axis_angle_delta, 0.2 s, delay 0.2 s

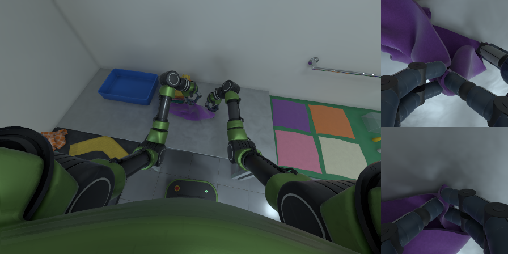R 650 -93 30, 6 1 -100, -9 -100 -1, 0, tips 0 -10 145, 12 5 147, -12 6 146. L 609 30 150, 11 -21 -97, 30 -92 24, 0, tips 0 8 143, 12 -8 145, -12 -8 144. Base. Head 5 62. Camera 99 6 784, 46 4 -88, 9 -100 0

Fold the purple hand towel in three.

right position: -0.8 -2.5 4.9; rotation: 0.29 -0.60 -0.74 5.7; gripper: 0.0; thumb: 0.0 1.6 -0.8; index: 0.0 -1.3 -0.6; middle: 0.0 -1.3 -0.6
left position: -1.3 1.2 1.1; rotation: 0.29 -0.56 0.78 3.8; thumb: 0.0 -0.9 -0.4; index: 0.0 0.7 -0.3; middle: 0.0 0.7 -0.3
base: 0.0 0.0 0.0
